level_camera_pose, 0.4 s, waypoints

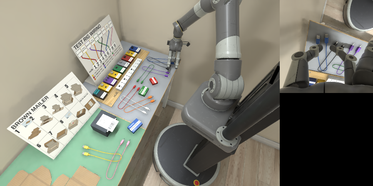R 271 908 1000, 0 100 0, -17 0 -99, 21, tips 0 -24 176, 30 125 157, 0 21 178, -30 125 157. Base. Camera 1777, 0 82 58, 100 0 0
R568727500500600500483500401021t500500500i500500500m500500500r500500500 B500500500

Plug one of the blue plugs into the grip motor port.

R568739499499600500485500401022m500501500
